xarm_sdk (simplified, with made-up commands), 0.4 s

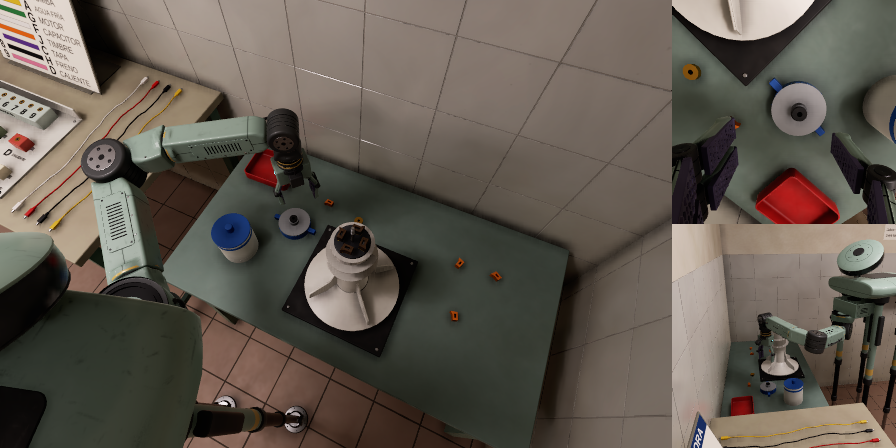R 647 -164 194, 0 0 -100, -47 88 0, 78. Base. Camera 126 -361 1029, 47 9 -88, 13 -99 -3
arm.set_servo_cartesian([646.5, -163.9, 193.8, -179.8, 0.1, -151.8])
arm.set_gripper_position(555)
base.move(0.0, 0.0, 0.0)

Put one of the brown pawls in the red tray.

arm.set_servo_cartesian([622.3, -244.1, 277.6, -179.9, 0.1, -173.2])
arm.set_gripper_position(247)
